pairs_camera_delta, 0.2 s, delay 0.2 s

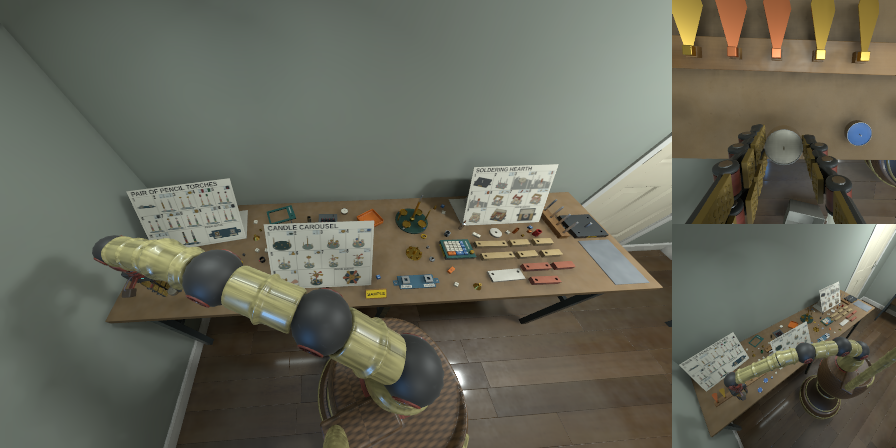R -618 242 840, -1 61 79, 99 -8 8, 36. Base. Camera 936, 1 -61 -79

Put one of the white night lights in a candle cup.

position x=+28 y=-85 z=-50 rotation rx=+0.0 ry=+2.3 rz=+2.0 grip=-5 | base forward=+0 left=+0 turn_left=+0.0
